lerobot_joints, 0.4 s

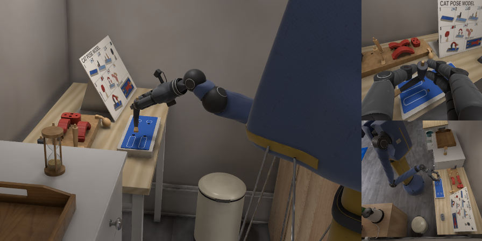R joints 5 24 -39 127 36 -66 94, 717 -113 175, 84 8 -54, 9 -100 -1, 19, tips 0 -21 176, 15 20 178, -15 20 178. Torso joints 841. Base. Camera -241 1052 801, 50 -76 -41, -82 -57 6
{"j1.pos": 5.1, "j2.pos": 24.0, "j3.pos": -38.6, "j4.pos": 127.3, "j5.pos": 36.3, "j6.pos": -66.1, "j7.pos": 94.4, "grip.pos": 12, "thumb_x.pos": 0.0, "thumb_y.pos": -21.1, "thumb_z.pos": 176.4, "index_x.pos": 15.2, "index_y.pos": 19.8, "index_z.pos": 177.7, "middle_x.pos": -15.2, "middle_y.pos": 20.1, "middle_z.pos": 177.8, "t1.pos": 840.9, "forward.pos": 0.0, "left.pos": 0.0, "turn_left.pos": 0.0}

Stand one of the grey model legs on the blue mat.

{"j1.pos": 2.9, "j2.pos": 18.9, "j3.pos": -40.3, "j4.pos": 125.0, "j5.pos": 59.6, "j6.pos": -60.6, "j7.pos": 75.2, "grip.pos": 3, "thumb_x.pos": 0.0, "thumb_y.pos": -9.7, "thumb_z.pos": 172.2, "index_x.pos": 15.2, "index_y.pos": 11.7, "index_z.pos": 175.4, "middle_x.pos": -15.2, "middle_y.pos": 11.8, "middle_z.pos": 175.4, "t1.pos": 841.1, "forward.pos": 0.0, "left.pos": 0.1, "turn_left.pos": 0.0}
